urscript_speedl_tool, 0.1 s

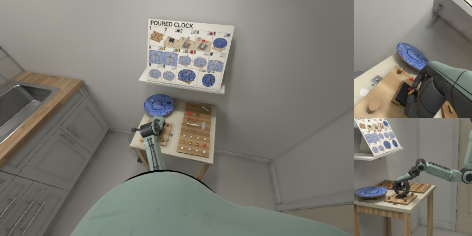R -131 784 503, -1 100 10, 22 -10 97, 10, tips 23 33 129, 24 73 130, 8 52 89, -13 49 79. Base. Head -17 53. Camera 822, 0 80 61, 100 0 0

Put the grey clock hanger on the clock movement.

speedl(in_tool([-0.140, 0.069, -0.072, 0.03, 0.00, 0.79]), a=5)
rq_move(239)
set_thumb([-0.004, 0.021, -0.006])
set_index([0.000, 0.000, 0.000])
set_middle([0.000, 0.000, 0.000])
set_ring([0.000, 0.000, 0.000])
set_base([0.000, 0.000, 0.00])
set_head([0.00, 0.00])
